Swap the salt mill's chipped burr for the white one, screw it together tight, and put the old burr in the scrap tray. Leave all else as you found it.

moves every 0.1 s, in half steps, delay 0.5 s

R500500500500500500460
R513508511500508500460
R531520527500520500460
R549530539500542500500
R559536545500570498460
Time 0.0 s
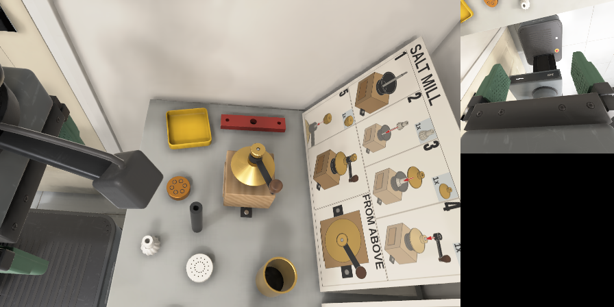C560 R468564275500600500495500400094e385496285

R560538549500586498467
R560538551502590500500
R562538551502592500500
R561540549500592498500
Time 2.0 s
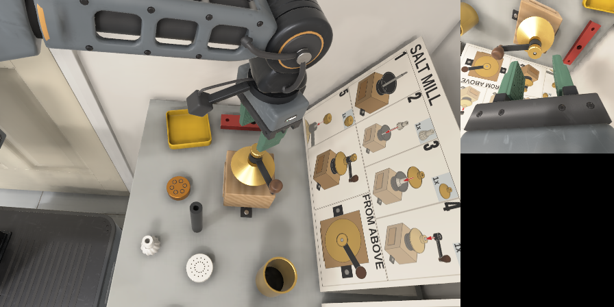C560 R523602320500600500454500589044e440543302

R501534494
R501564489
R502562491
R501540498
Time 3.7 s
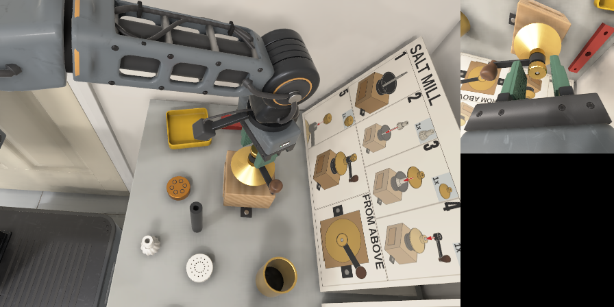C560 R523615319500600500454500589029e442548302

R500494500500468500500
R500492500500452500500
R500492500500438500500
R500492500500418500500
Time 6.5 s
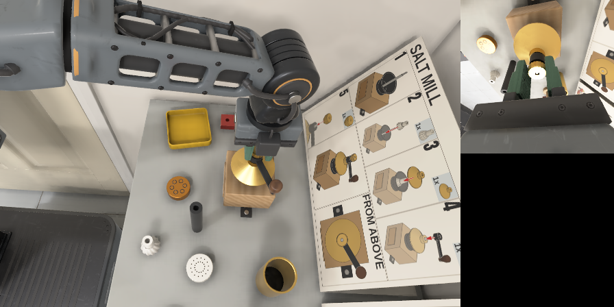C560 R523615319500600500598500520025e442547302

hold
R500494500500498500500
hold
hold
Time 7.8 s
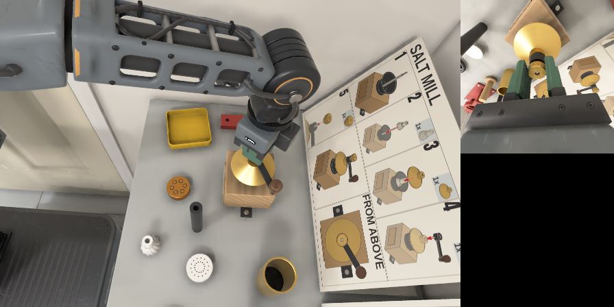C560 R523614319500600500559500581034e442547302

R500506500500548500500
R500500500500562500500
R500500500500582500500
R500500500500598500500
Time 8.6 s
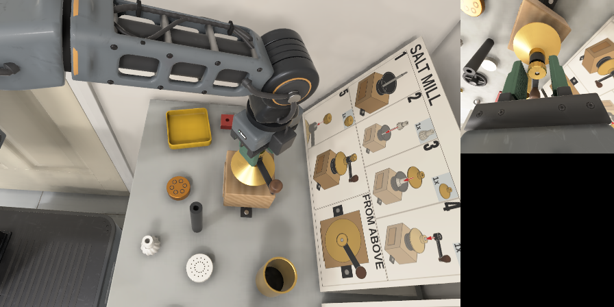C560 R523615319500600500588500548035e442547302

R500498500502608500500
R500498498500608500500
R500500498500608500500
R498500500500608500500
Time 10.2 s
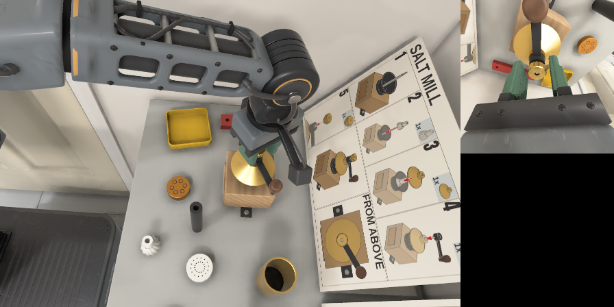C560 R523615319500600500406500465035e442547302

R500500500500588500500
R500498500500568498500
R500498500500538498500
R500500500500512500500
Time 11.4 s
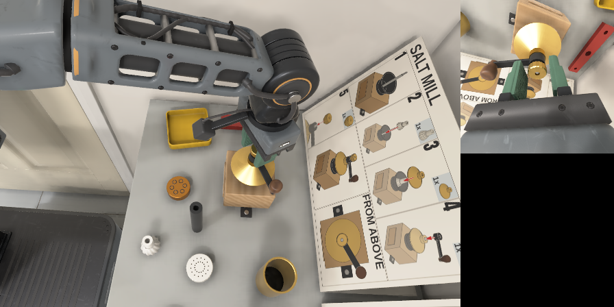C560 R523615319500600500455500589035e442547302

R500496498500484500500
R500494498500468500500
R500492500500452500500
R500492500500438500500
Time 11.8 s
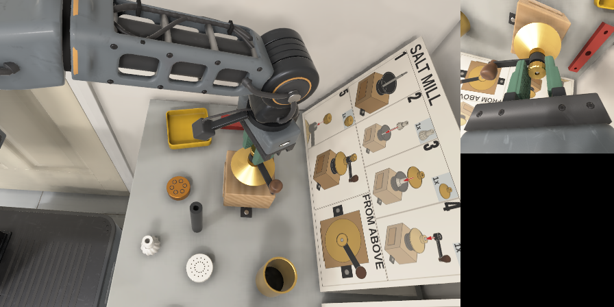C560 R523615319500600500455500589025e442547302

R500492500500418500500
R500492500500402500500
R500492500500394500500
R500492498498392500500
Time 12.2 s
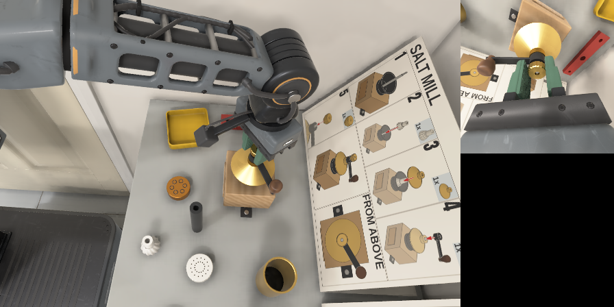C560 R523615319500600500436500577025e442547302

R500492498498394500500
R500494498500394500500
R500494500500392500500
R500494500500390500500
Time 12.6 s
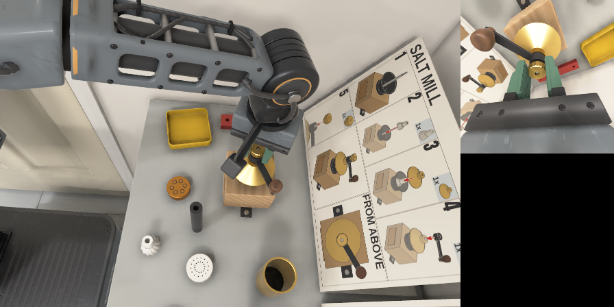C560 R523615319500600500401500516025e442547302

R500494500500392500500
R500494500500394500500
R500494500498392500500
R500494500498392500500
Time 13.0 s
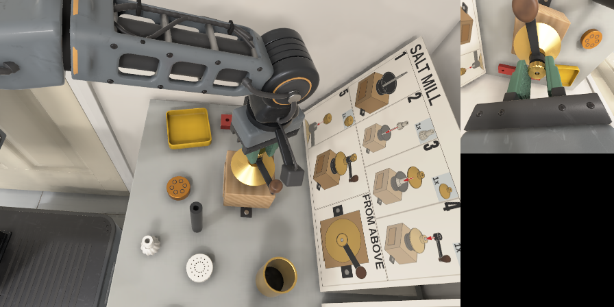C560 R523615319500600500421500439025e442547302

R500494500500392500500
R500494500500392500500
R500494500500392500500
R500494500500392500500
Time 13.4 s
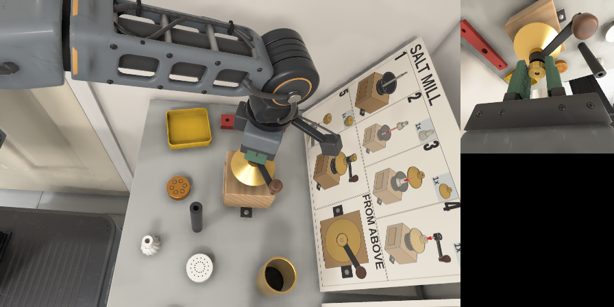C560 R523615319500600500491500400025e442547302

R500494500500392500500
R500494500500392500500
R500494500500392500500
R500494500500392500500
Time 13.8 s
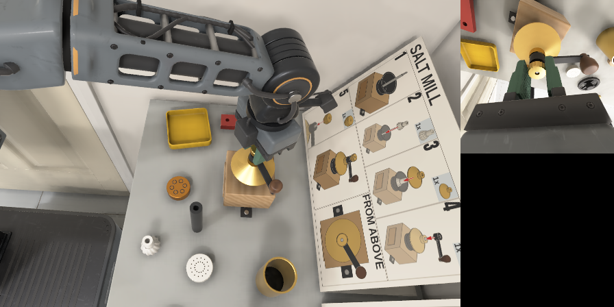C560 R523615319500600500567500426025e442547302

R500494500500392500500
R500494500500394500500
R500494500500410500500
R500494500498432500500
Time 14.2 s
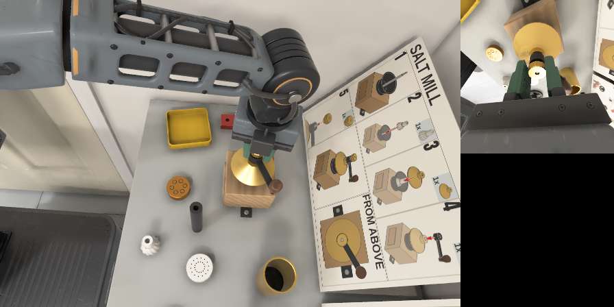C560 R523615319500600500600500499025e442547302

R500494500498462500500
R500494500500488500500
hold
hold
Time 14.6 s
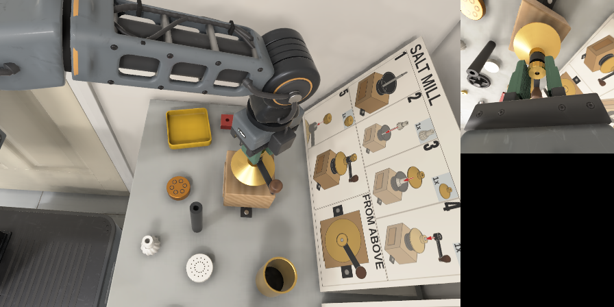C560 R523615319500600500573500568025e442547302

R500494500500500500510
hold
hold
hold
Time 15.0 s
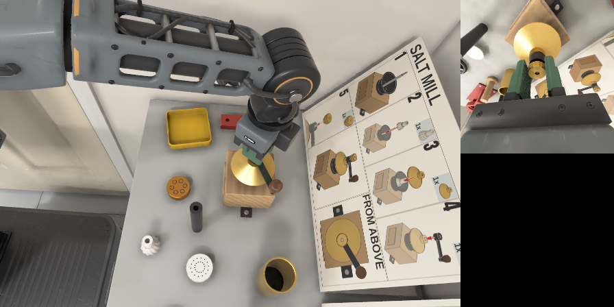C560 R523615319500600500560500580025e442548302

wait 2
R498504499500502500500
R498504499500516500500
R500504500500532500500
R500504500500546500500
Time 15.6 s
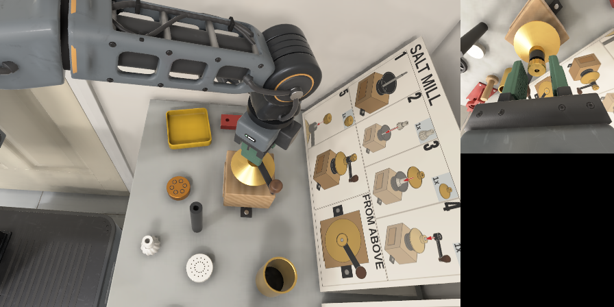C560 R523614319500600500560500580035e442547302

R500502500500562500500
R500500500500582500500
R500500500500598500500
R500500500500606500500
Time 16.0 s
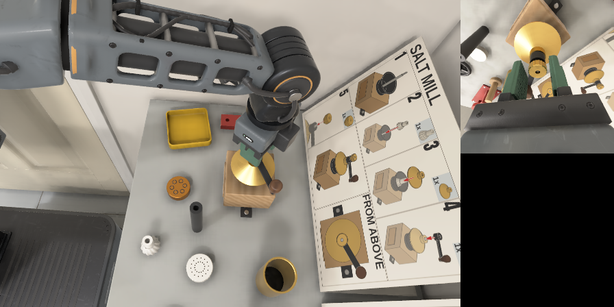C560 R523615319500600500570500572035e442547302

R500500500500608500500
R500500500500606500500
R500500500500608500500
R500500500500608500500
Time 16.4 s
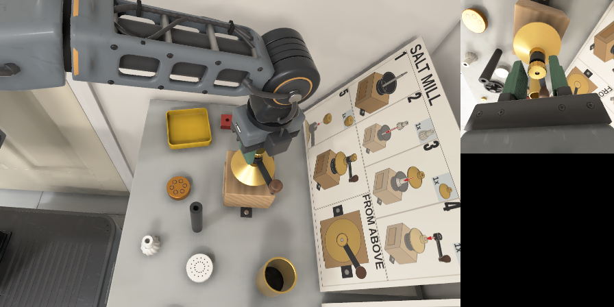C560 R523615319500600500598500519035e442548302

R500500500500608500500
R500498500500608498500
R500498500500608498500
R500500500502606500500
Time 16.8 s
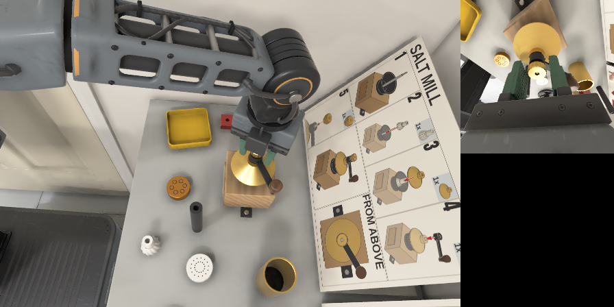C560 R523615319500600500581500441035e442548302

R500502498502608500500
R500500498500608500500
R498498500500608500500
R500500500500608500500
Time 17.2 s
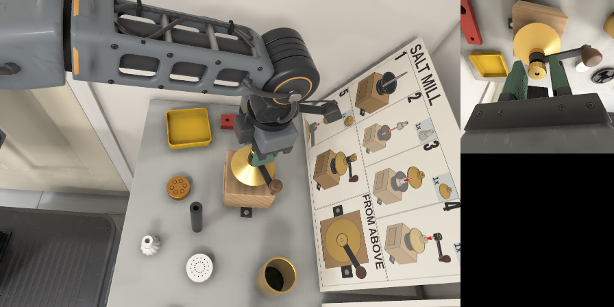C560 R523615319500600500512500401035e442547302

R500500500500608500500
R500500500500608500500
R500500500502608500500
R500500500502608500500
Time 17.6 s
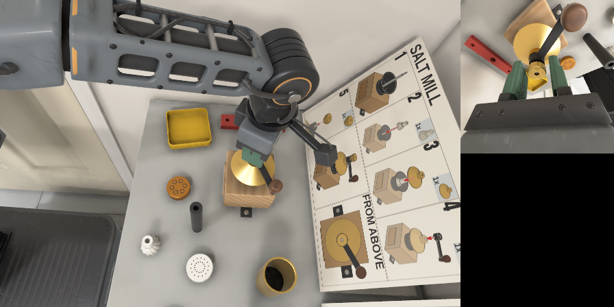C560 R523615319500600500435500424035e442547302

R500500500500608500500
R500500500500608500500
R500500500500604500500
R500498500500590500500
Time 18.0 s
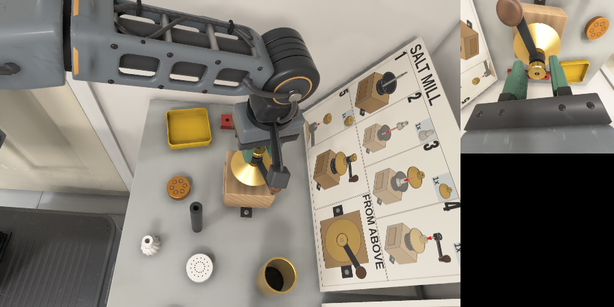C560 R523615319500600500400500496035e442547302

R500500500500568500500
R500500500500538500500
R500500500500512500500
hold
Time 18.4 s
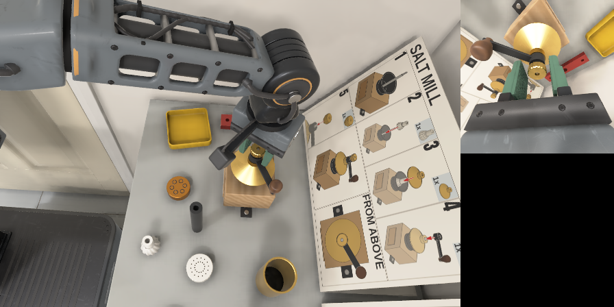C560 R523615319500600500429500570035e442547302

R500500500500500500465
hold
hold
hold
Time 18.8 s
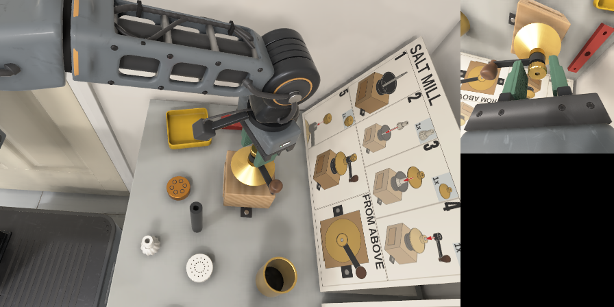C560 R523615319500600500455500589035e442548302

hold
hold
R500498500500498500500
R500496500500484500500
R500492500500468498500
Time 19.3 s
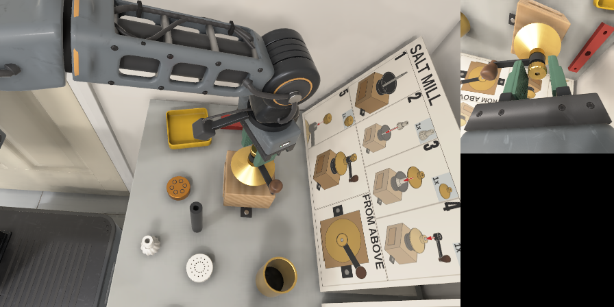C560 R523615319500600500455500589025e442548302

R500492500500452498500
R500492500500438500500
R500492500500418500500
R500492500500402500500
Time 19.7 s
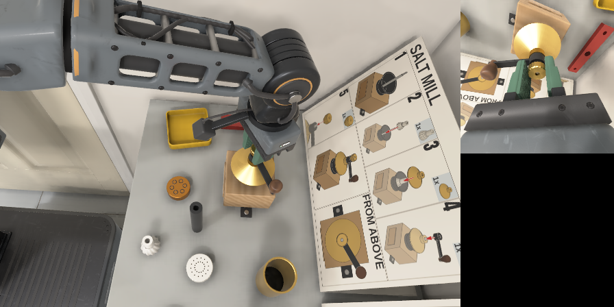C560 R523615319500600500450500587025e442548302

R500492500500394500500
R500492500500394500500
R500492500500392500500
R500492500500392500500
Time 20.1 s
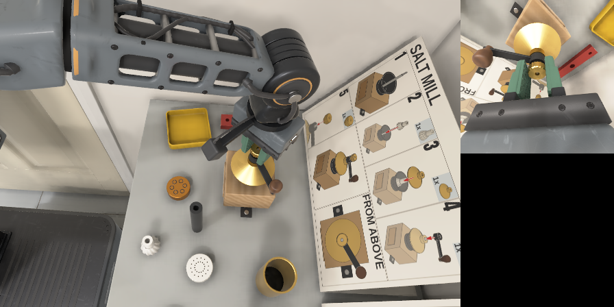C560 R523615319500600500416500554025e442547302

R500492500500392500500
R500492500500392500500
R500492500500392500500
R500492500500392500500
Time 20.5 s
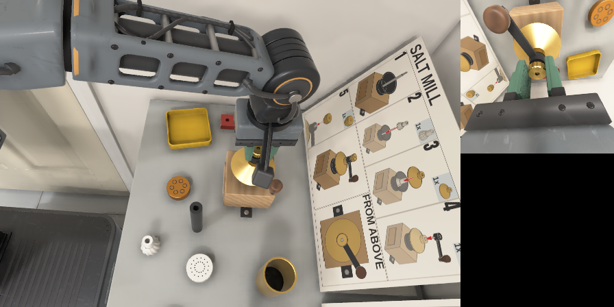C560 R523615319500600500403500476025e442547302

R500492500500392500500
R500492500500392500500
R500492500500392500500
R500492500500392500500
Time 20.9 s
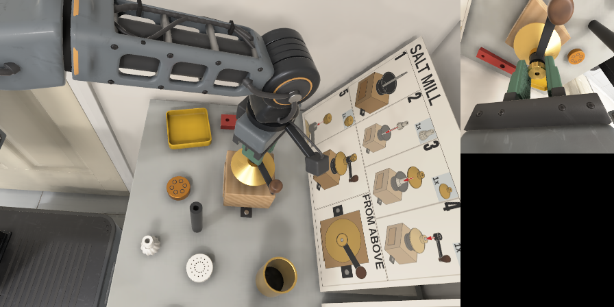C560 R523615319500600500452500412025e442547302

R500492498500392500500
R500492498500392500500
R500492498500392500500
R500492500500392500500
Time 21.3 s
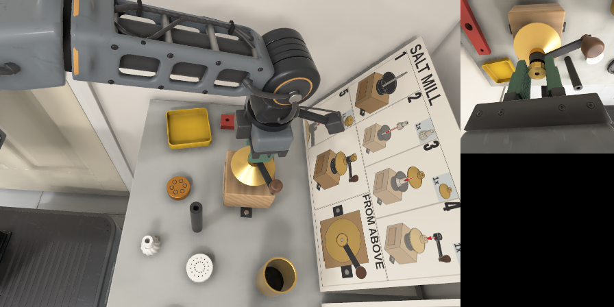C560 R523615319500600500531500405025e442547302

R500492500500392500500
R500492500500392500500
R500492500500392500500
R500494498500396500500
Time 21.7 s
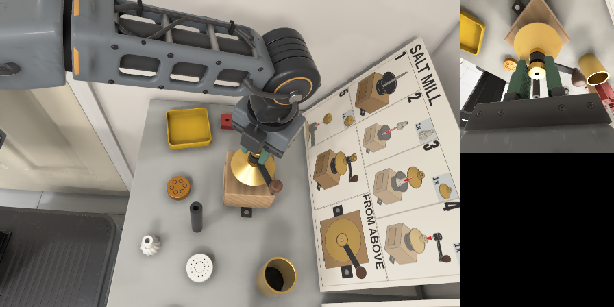C560 R523615319500600500591500459025e442547302

R500494498500410500500
R500494498500432500500
R500494500500462500500
hold
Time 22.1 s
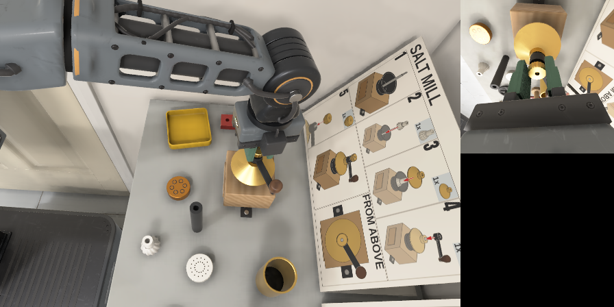C560 R523615319499600500592500539025e442548302

R500494500500498500500
hold
R500494498500500500510
hold
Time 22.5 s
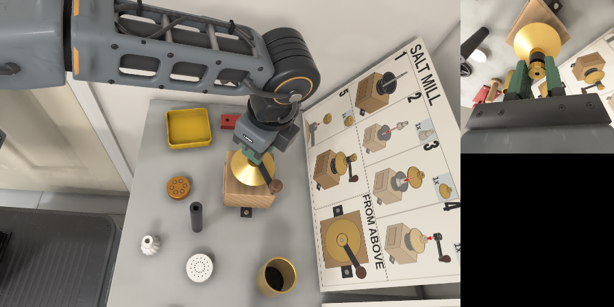C560 R523615319500600500561500579025e442547302

hold
R498498500500502500500
R498504500500504500500
R498506500500516500500
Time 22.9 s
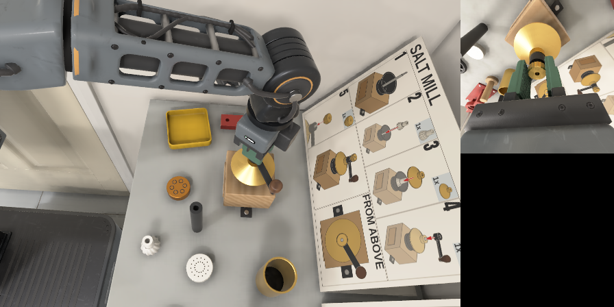C560 R523615319500600500560500580024e442547302

R500506500500532500500
R500504500500548500500
R500502500500562500500
R500500500500582500500
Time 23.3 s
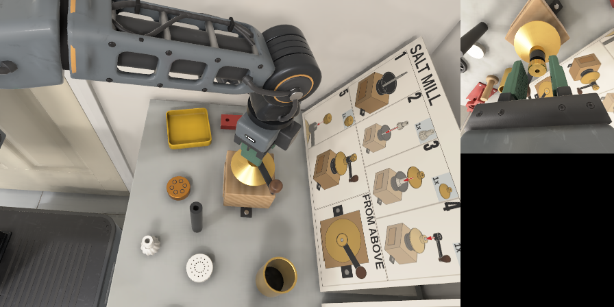C560 R523614319500600500561500579034e442547302

R500500500500598500500
R498500500500606500500
R498500499500608500500
R500500500500608500500
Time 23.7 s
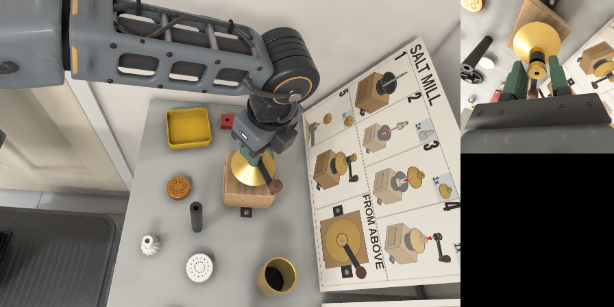C560 R523615319500600500584500554034e442547302

R502500500502608500500
R500500500502608500500
R500498498500608500500
R500498500500606500500
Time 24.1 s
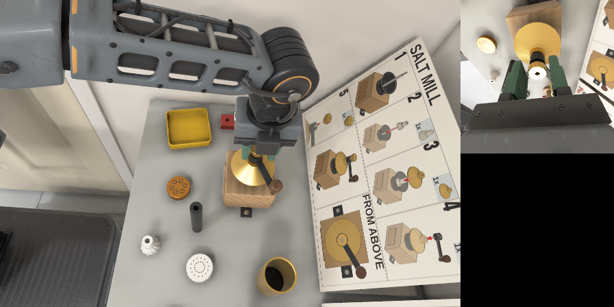C560 R523615319500600500598500479034e442547302

R500500500500608500500
R500500500500608500500
R500500500500608500500
R500500500502608500500
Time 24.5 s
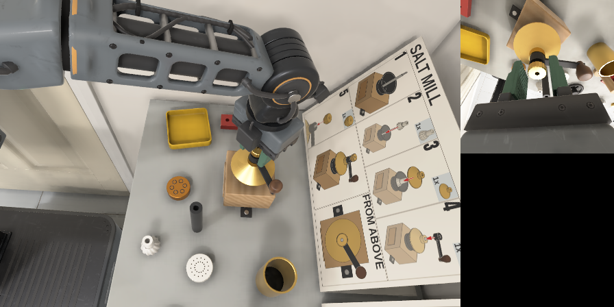C560 R523615319500600500551500414034e442547302

R500500500502608500500
R500500500500606500500
R500500500500608500500
R500500500500608500500
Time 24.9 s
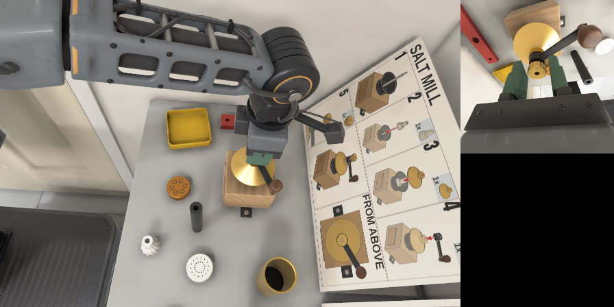C560 R523615319500600500471500404034e442547302

R500500498500608500500
R500500500500606500500
R500498500500606498500
R500500500500608498500
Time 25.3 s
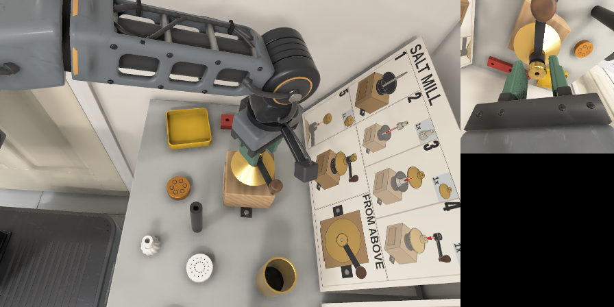C560 R523615319500600500410500456034e442547302

R500500500500606500500
R500500500500590500500
R500500500500568500500
R500498500500538500500
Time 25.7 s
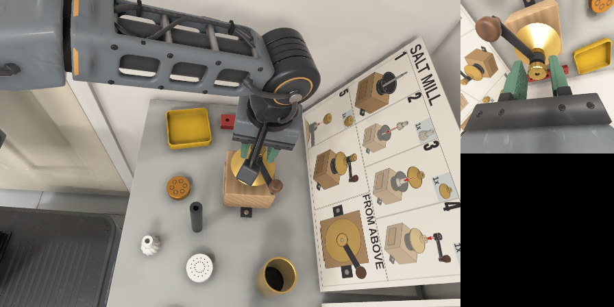C560 R523615319500600500407500536034e442547302

R500500500500512500500
hold
R500500500500500500465
hold
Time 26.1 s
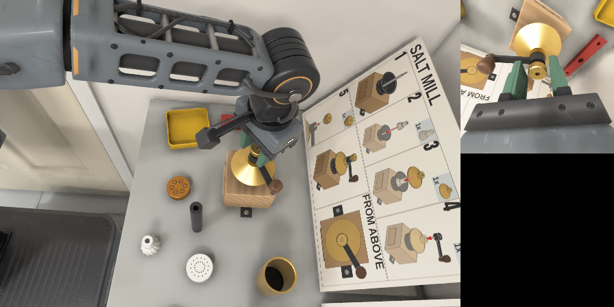C560 R523615319500600500450500587034e442547302

hold
hold
hold
hold
R500498500500496500500
